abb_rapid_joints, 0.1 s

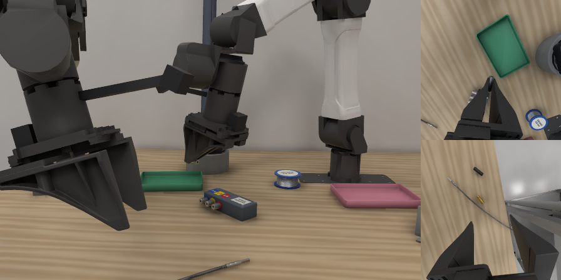R joints 19 42 55 70 78 111, 522 -56 958, 14 27 -95, 99 -1 14, 75. L joints 58 6 113 54 79 112, 177 -24 925, -9 -21 -97, -80 59 -5, 9. Camera 920 43 1119, -98 -4 -21, -4 100 0
T_ROB_R: MoveAbsJ [19.5,42.2,54.8,69.6,77.9,110.6], vmax, fine, tool0;
T_ROB_R: g_MoveTo 75.0;
T_ROB_L: MoveAbsJ [58.0,5.6,112.6,54.3,79.0,112.1], vmax, fine, tool0;
T_ROB_L: g_MoveTo 8.9;

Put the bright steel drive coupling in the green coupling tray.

T_ROB_L: MoveAbsJ [65.8,9.0,112.1,51.1,79.3,111.0], vmax, fine, tool0;
T_ROB_L: g_MoveTo 4.4;
